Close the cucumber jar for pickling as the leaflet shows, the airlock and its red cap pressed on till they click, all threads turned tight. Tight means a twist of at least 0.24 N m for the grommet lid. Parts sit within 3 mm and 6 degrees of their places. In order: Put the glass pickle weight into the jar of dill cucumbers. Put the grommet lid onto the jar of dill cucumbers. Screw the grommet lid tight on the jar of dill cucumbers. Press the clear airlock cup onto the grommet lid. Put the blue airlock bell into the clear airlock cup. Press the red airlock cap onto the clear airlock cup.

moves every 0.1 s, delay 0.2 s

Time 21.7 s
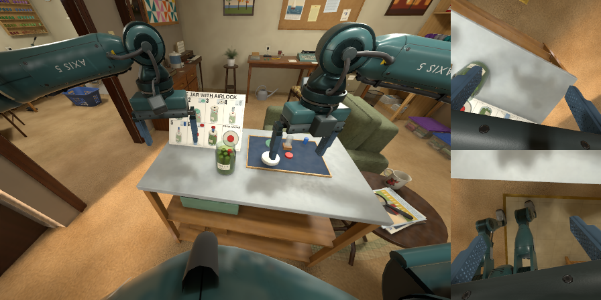C543 R545568316500600501599500511110e615524288 L466568328500600500401500488110e403526289

B506464560
B506465558
B506467556
B505470552
B504472548
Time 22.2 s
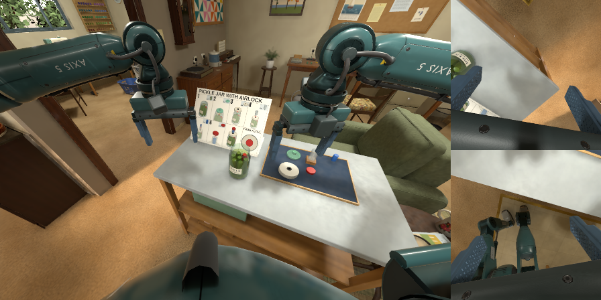C543 R545568316500600501599500511110e614524285 L466568328500600500401500488110e403526291

B504474543
B504477539
B503481532
B502485526
B501488519
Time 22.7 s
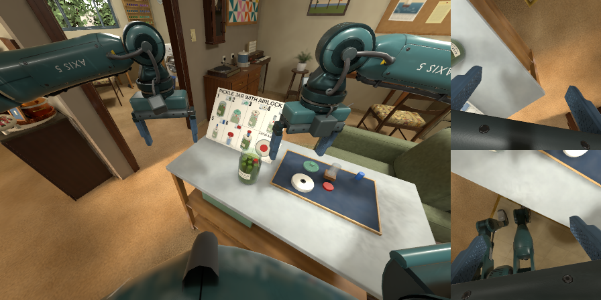C543 R545568316500600501599500511110e614524286 L466568328500600500401500488110e403526290

B501492513
hold
hold
hold
hold
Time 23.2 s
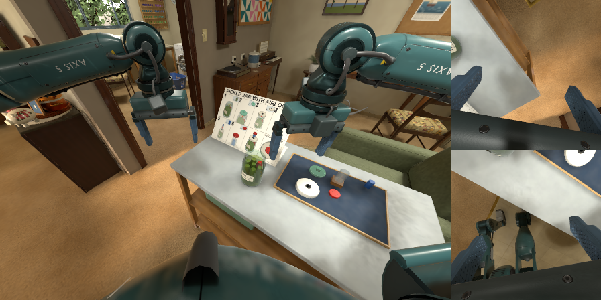C543 R545568316500600501599500511110e615524288 L466568328500600500401500488110e403526289

hold
hold
hold
R508505505500502500460 L503504500499497497500
R517511512500504500460 L507508501497494494500
R527517518500507500460 L511513502495491491500
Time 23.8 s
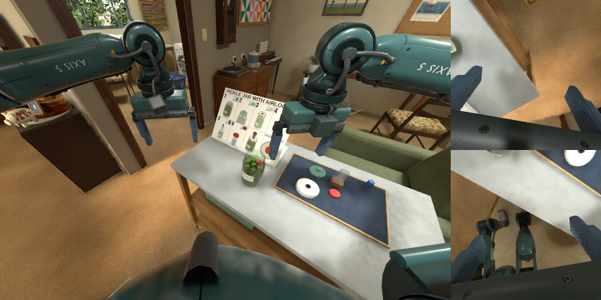C543 R546568316500600501599500511110e615524288 L467569328501600500401501488110e403526289

R534521523500509500460 L514516502494489489500
R536523525500509500460 L515517502494487488500
R537524525500509500463 L515517502494487487500
R537524525500509500500 L515517502495487487500
R537525525500510500500e507508491 L515516502495487487500
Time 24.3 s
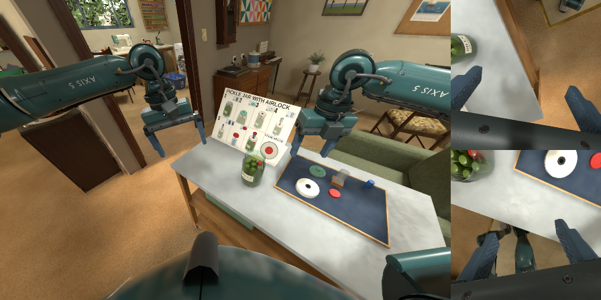C543 R563579327500600500600500496070e621531282 L473576329521597492407517467110e402533290

R536526525501510500500e505506493 L515516502494488487500
R536526525501509500500 L515516503494488487500
R536527524500509500500 L515516503494487487500
R535528524500510500500 L515516503494487487500
R534529524500510500500 L514516503494487488500
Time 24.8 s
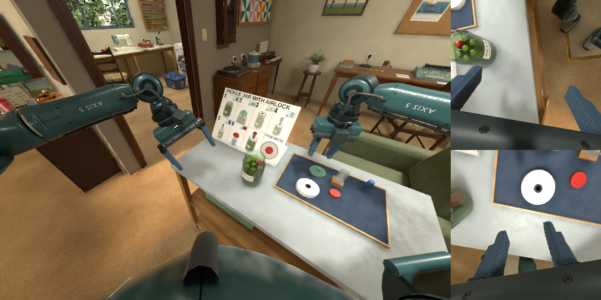C543 R584593341500600500598500478046e625536278 L482585330546588490424533444110e399543288

R534530524501509499500 L514516504494487488500
R533531524501509499500 L514515505494488487500
R532533523501509500500 L514515504494488487500
R528536521500509500500 L514515504494487487500
R525537518500509500500 L514515504494487487500
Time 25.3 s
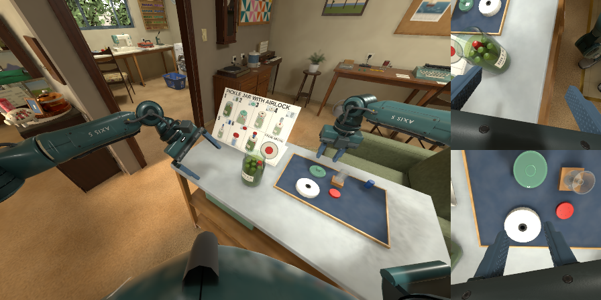C543 R603609353500600500592500461046e623541281 L490594332568573494450540424110e397555286

R516533513501508500500 L513515505494487488500
R508525507501506500500 L513515505495487488500e499519492
R502513503 L513515504495487487500e500519492
R500504501 L513515504494487487500
L513515505494487487500
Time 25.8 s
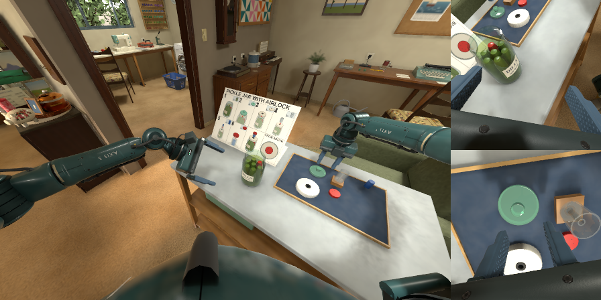C543 R613626360500600499586500449046e617548288 L497603334583555506480539410110e396566282

L513515506494488487500
L513515505494488488500
L512515505494487488500
L511515506494487487500
L511515506494487487500
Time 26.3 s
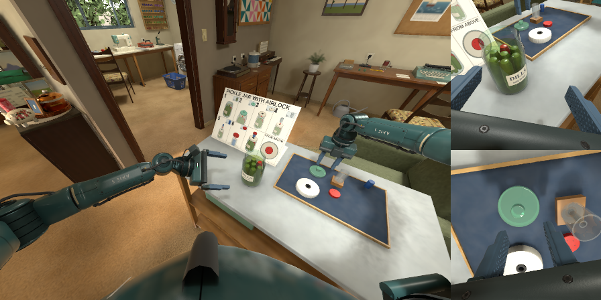C543 R613627360500600500586500449046e617549289 L504611337591536522511529405110e398579277

L511515506494487488500
L512515505495487488500
L511514505495487487500
L510515505494488488500
L507513505495490490500
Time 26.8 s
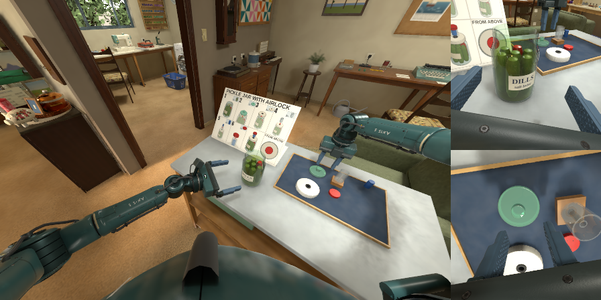C543 R613627360500600500586500449046e617549289 L510618340590519539537514408110e406595269

L505509504497492493500
L503505502498496496500
hold
hold
hold
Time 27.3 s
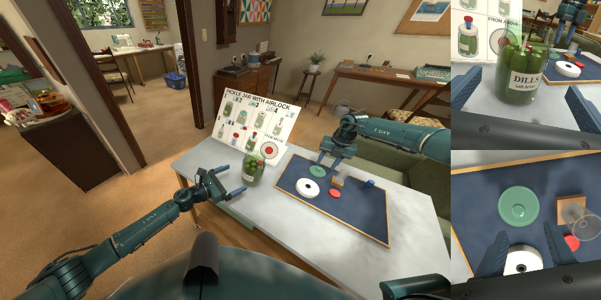C543 R613627360500600500586500449046e617549289 L514624342585509553553500415110e417608259

R500508506 L504507505
R501516511 L509514511
R502520512 L516515515
R502521510 L521511517
R501520505 L524506516
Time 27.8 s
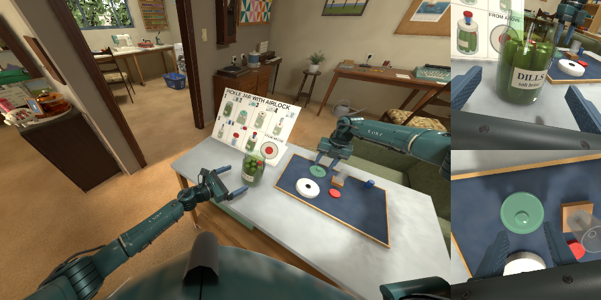C543 R613631363500600499586500449046e615551291 L516628345585509552553500415110e422609259

R500517502 L525503516
R499510501 L526503516
R500503500 L525503516
L522502514
L518501512
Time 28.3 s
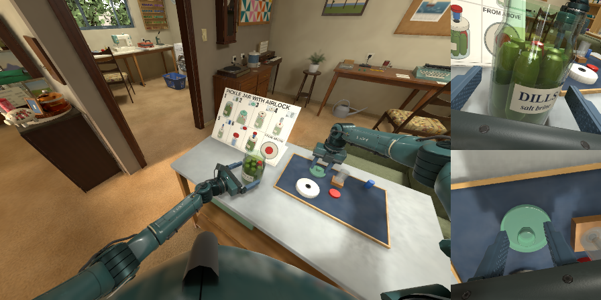C543 R613639365500600500586500449046e609556295 L530631354585508552553500415110e439609266

L511501507
hold
hold
R500500500500500500464 L499500500500499500477
hold
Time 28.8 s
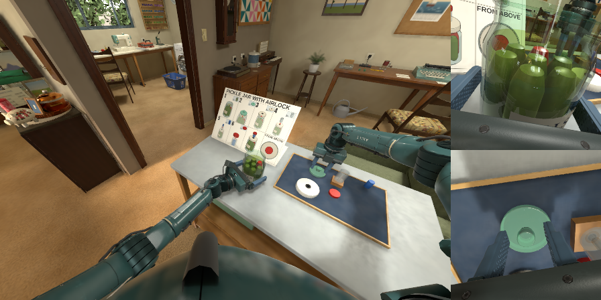C543 R613639365500600500586500449046e609556295 L537632358585509552553500415110e450607270

hold
hold
hold
hold
hold
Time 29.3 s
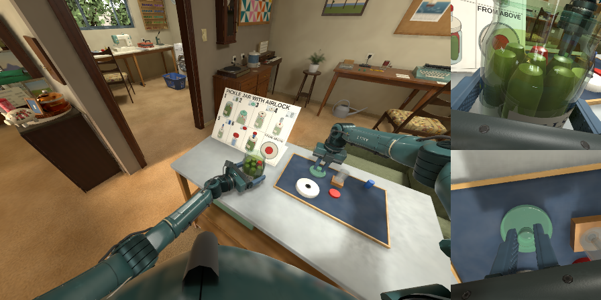C543 R613639365500600500586500449020e609556295 L537632358584509553553500415096e450607270

hold
R497488499500498500500e504488499
R493475499500494500500e508481496
R481464499500489500500e510481493
R469461497500485500500e509480494
R460461497500484500500
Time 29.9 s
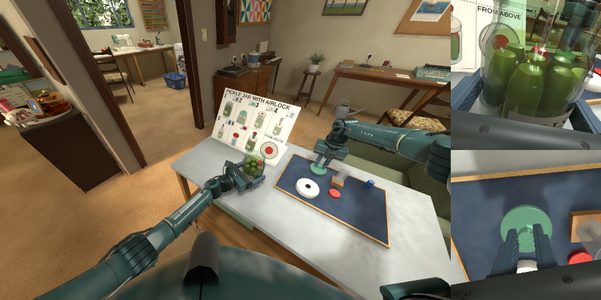C543 R611632365500600500589500454020e611552295 L537632358584509553553500415096e450607270

R455466496499484500500
R453470496499484500500
R452473496500483501500
R451475496500483501500
R449476496500484500500
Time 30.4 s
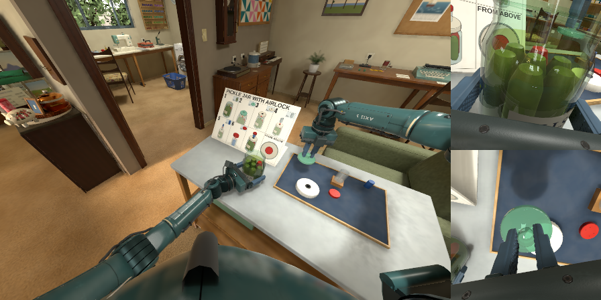C543 R588613363500600500599500483020e613543294 L537632358584508553553500415096e450607270

R449478496500484500500
R448480496500484500500
R448482496500483500500e476489517
R447484496500483500500e473488517
R446487496500484500500
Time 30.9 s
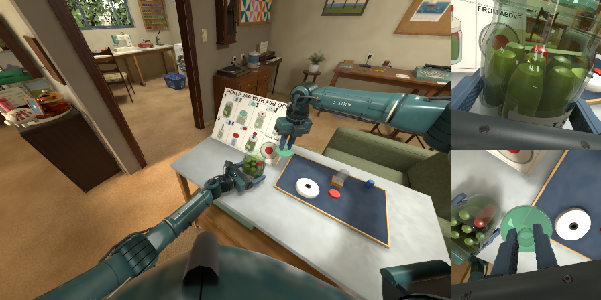C543 R562602361500600500599500512020e605538300 L536632358584509553553500415096e450607270

R448491496500485501500
R459499497499487501500
R472507497500490500500
R486506499500495500500 L500500500
hold
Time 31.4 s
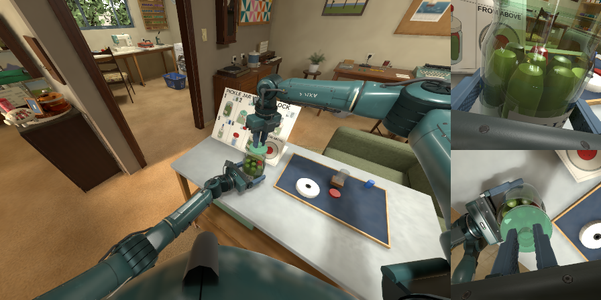C543 R533597359500600500591500542020e590535309 L537632358584509553553500415096e450607270

R500500500
hold
R501501499
R503506497
R505512495
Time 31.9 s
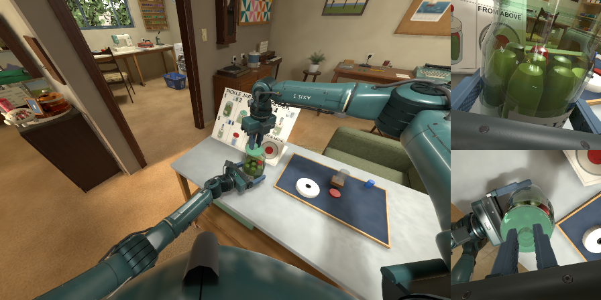C543 R531598359500600500590500545020e587535310 L537632358584509553553500415096e450607270

R504519496
R501524498
R500524500
R500521500
R500516500
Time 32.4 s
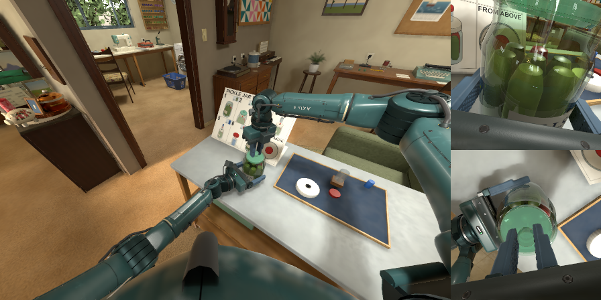C543 R532608357500600499590500545020e589539309 L537632358584509553553500416096e450607270

R500510500
R500505500
hold
hold
R500501500500500500518
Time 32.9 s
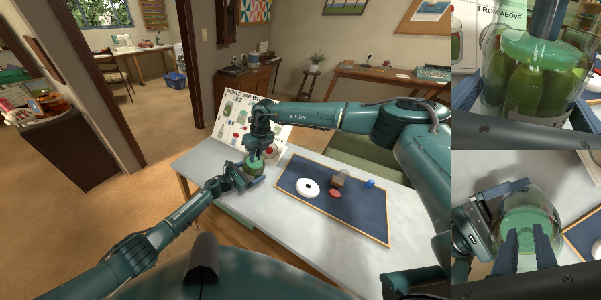C543 R533614357500600500590500545020e588543310 L537632359584509553553500415096e450607270

hold
hold
hold
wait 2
R500493500
R500483500
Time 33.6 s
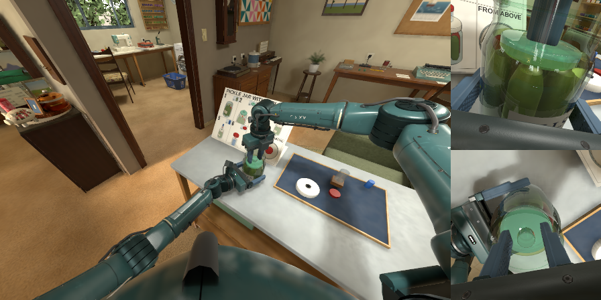C543 R533615357500600500590500545038e588543310 L537632358584509553553500415096e450607270

R502471499500502500540
R507460497500505500540e509480495
R518461494500507500540e519479489
R533474489500508500540e529485483
R543492485500508500540
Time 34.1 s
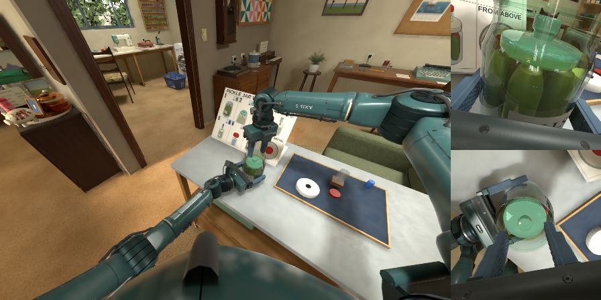C543 R534603357500600500591500541052e591537308 L537632358584508553553500415096e450607269

R547505484500509500540
R546515484499509500500
R544521484499509500500
R543525485500509500500
R541527486500509500500
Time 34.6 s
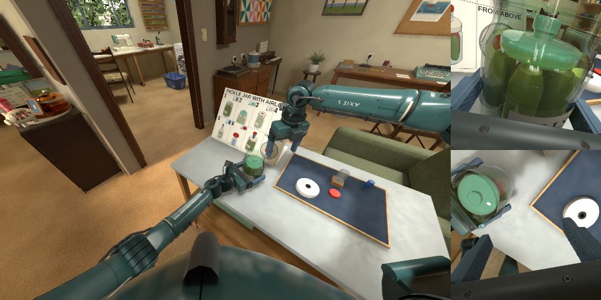C543 R556599349500600500597500526097e609535296 L536632358584509553553500415096e450607270

R540529486500509499500
R538531487500509499500
R536534487500509500500
R533536488500509500500
R527534491500508500500e507506489
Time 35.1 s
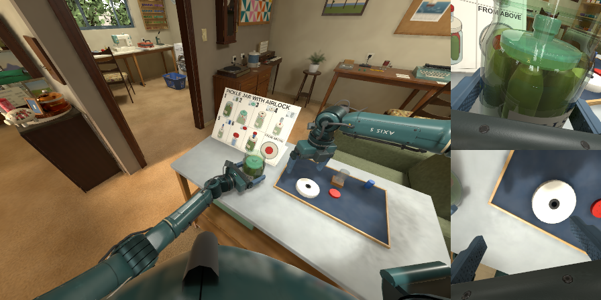C543 R579614341500600500600500509110e622542282 L537632358584509553553500415096e450607270

R518529494500506500500
R509518497500504500500
R503508499
hold
hold
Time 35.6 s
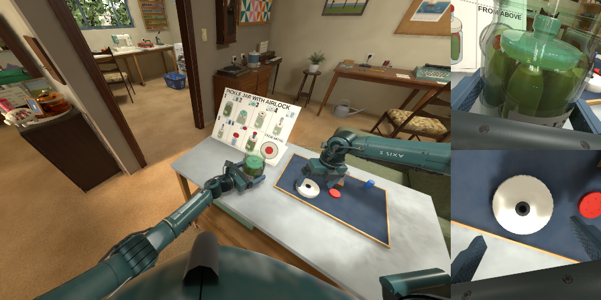C543 R591631336500600500600500496110e626546277 L537632358584509553553500415096e450607270

hold
R500506507
R499512513
R499517513
R500518509
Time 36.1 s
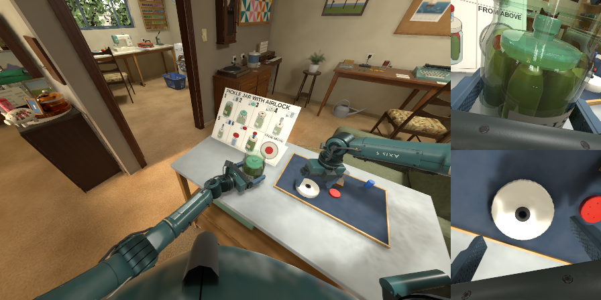C543 R591633339500600500600500496110e625546278 L536632359584508553554500416096e450607270

R500519504
R500517501
R500510500
hold
hold
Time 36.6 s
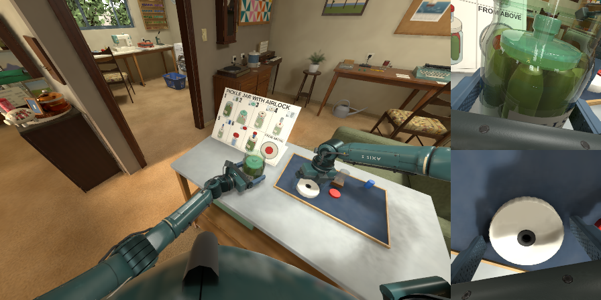C543 R591642342500600500600500496110e621550284 L536632358584508553554500416096e450607269

R500499501500500500470
hold
hold
hold
hold
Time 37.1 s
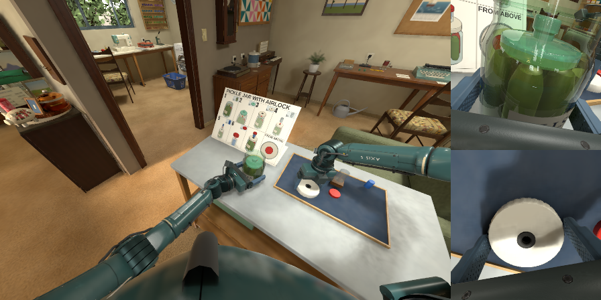C543 R591643342500600500600500496096e621550284 L537632358584508553554500416096e450607269

hold
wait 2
R499490500500499500500
R498477500500497500500
R493465502500494500500
R486458504500493500500
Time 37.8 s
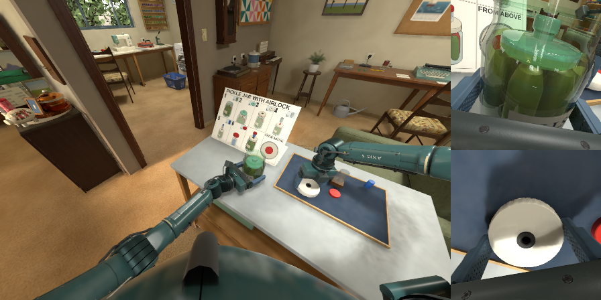C543 R591639342500600500600500497090e621550283 L537632358584508553553500415096e450607269

R479457506500492500500e497486506
R473459507500491500500e493485509
R468463509500491500500e488488516
R465466511499492500500e484489520
R462470511499492500500e481490522
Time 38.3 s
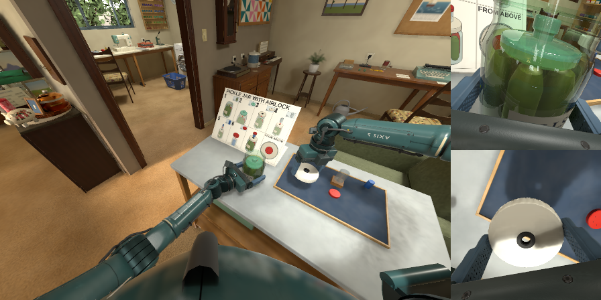C543 R580617345500600500599500512090e621543284 L537632358584508553553500415096e450607269

R459473512500492500500e478490523
R458477512500492500500e475488523
R456479513500491500500
R455483513500491500500
R454487514501492501500
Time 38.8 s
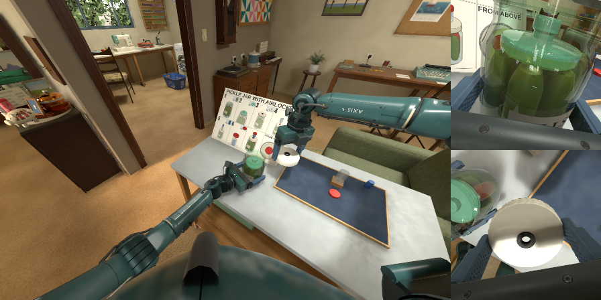C543 R558602352500600500596500527090e610537296 L537632358584508553553500415096e450607269

R454497513500492501500
R457505513500492500500
R470513509501494500500
R484517505501496501500
R495513502
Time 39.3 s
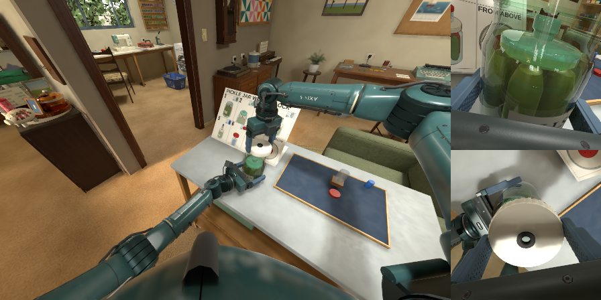C543 R534600359500600499591500542090e591535308 L537632358584508553553500416096e450607269

R499504500500499500500 L500500500
hold
hold
R503504495
R505508491500498500500
